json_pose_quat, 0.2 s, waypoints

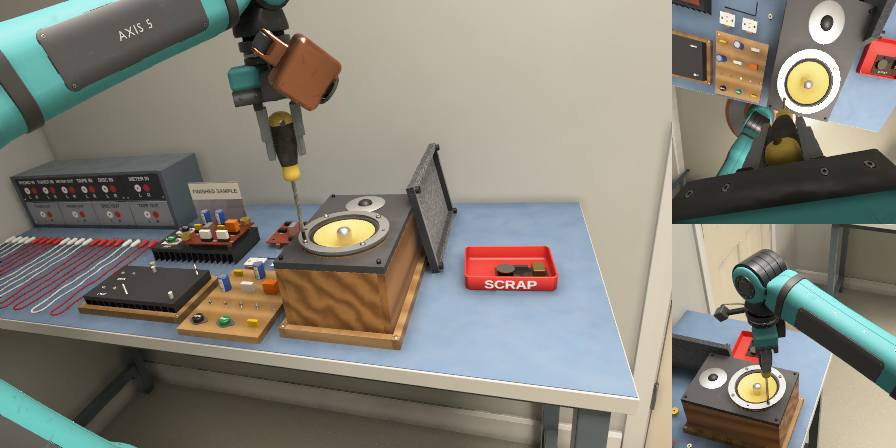R 347 -106 310, 0 0 -100, 45 -89 0, 33. Camera -232 -413 476, 84 36 -42, 33 -93 -15
{"arm": {"position": [0.347, -0.106, 0.310], "rotation": [0.002, -0.973, -0.232, -0.001], "gripper": 0.033}}

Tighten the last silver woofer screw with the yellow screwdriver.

{"arm": {"position": [0.347, -0.106, 0.313], "rotation": [0.002, -0.878, -0.479, -0.001], "gripper": 0.023}}
